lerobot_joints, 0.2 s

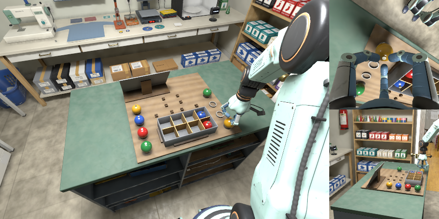R joints 34 26 109 6 39 -129, 377 -259 935, -1 0 -100, -2 100 0, 21, tips 0 -19 133, 16 10 133, -16 9 132. Torso joints 289. Base. Camera 45 187 1536, 62 -19 -76, -30 -95 0
{"j1.pos": 33.5, "j2.pos": 26.3, "j3.pos": 109.1, "j4.pos": 5.6, "j5.pos": 39.4, "j6.pos": -128.7, "grip.pos": 15, "thumb_x.pos": 0.0, "thumb_y.pos": -18.8, "thumb_z.pos": 132.7, "index_x.pos": 16.1, "index_y.pos": 9.6, "index_z.pos": 132.7, "middle_x.pos": -16.0, "middle_y.pos": 9.4, "middle_z.pos": 132.5, "t1.pos": 288.6, "forward.pos": 0.0, "left.pos": 0.0, "turn_left.pos": 0.0}

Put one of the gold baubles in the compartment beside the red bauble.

{"j1.pos": 33.3, "j2.pos": 27.3, "j3.pos": 109.2, "j4.pos": 5.7, "j5.pos": 38.3, "j6.pos": -128.6, "grip.pos": 8, "thumb_x.pos": 0.0, "thumb_y.pos": -13.0, "thumb_z.pos": 132.7, "index_x.pos": 12.2, "index_y.pos": 6.7, "index_z.pos": 132.8, "middle_x.pos": -12.1, "middle_y.pos": 6.4, "middle_z.pos": 132.5, "t1.pos": 288.5, "forward.pos": 0.0, "left.pos": 0.0, "turn_left.pos": 0.0}
